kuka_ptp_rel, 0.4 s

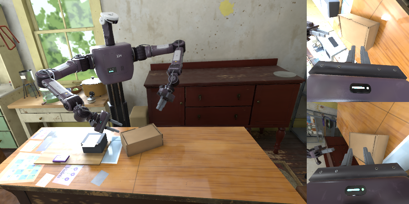R joints 87 52 -106 83 -26 37 -48, 596 -147 183, 17 81 -56, 16 -58 -80, 30. L joints 106 66 -125 109 -26 20 -37, 518 142 194, 26 -67 -70, 3 73 -68, 14. Torso joints 865. Base. Camera 1502 -285 743, -84 33 -42, 40 92 -7

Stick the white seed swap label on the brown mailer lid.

R: PTP_REL {A1 -13.28, A2 13.10, A3 7.71, A4 -0.54, A5 13.14, A6 11.22, A7 4.50}
L: PTP_REL {A1 6.36, A2 -6.78, A3 1.08, A4 2.99, A5 -11.56, A6 -15.15, A7 2.97}
